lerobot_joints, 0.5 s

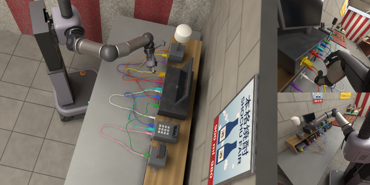R joints 139 46 29 100 81 92 -18, 505 -369 264, 37 -22 -90, -44 -90 4, 17, tips 13 18 90, 14 61 92, 5 36 62, -8 34 55. Torso joints 787. Base. Camera 67 -1161 1816, 17 39 -91, 96 -26 7
{"j1.pos": 139.1, "j2.pos": 46.3, "j3.pos": 28.9, "j4.pos": 100.1, "j5.pos": 80.6, "j6.pos": 91.8, "j7.pos": -17.9, "grip.pos": 22, "thumb_x.pos": 13.2, "thumb_y.pos": 18.5, "thumb_z.pos": 90.0, "index_x.pos": 13.8, "index_y.pos": 60.6, "index_z.pos": 91.5, "middle_x.pos": 5.5, "middle_y.pos": 36.4, "middle_z.pos": 62.1, "ring_x.pos": -8.3, "ring_y.pos": 33.7, "ring_z.pos": 55.2, "t1.pos": 786.7, "forward.pos": 0.0, "left.pos": 0.0, "turn_left.pos": 0.0}

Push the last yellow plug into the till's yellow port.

{"j1.pos": 143.7, "j2.pos": 43.9, "j3.pos": 32.5, "j4.pos": 109.6, "j5.pos": 86.9, "j6.pos": 98.2, "j7.pos": -10.6, "grip.pos": 37, "thumb_x.pos": 11.2, "thumb_y.pos": 9.9, "thumb_z.pos": 91.2, "index_x.pos": 12.7, "index_y.pos": 68.2, "index_z.pos": 91.5, "middle_x.pos": 5.5, "middle_y.pos": 36.4, "middle_z.pos": 62.2, "ring_x.pos": -8.3, "ring_y.pos": 33.8, "ring_z.pos": 54.5, "t1.pos": 786.7, "forward.pos": 0.0, "left.pos": 0.0, "turn_left.pos": 0.0}
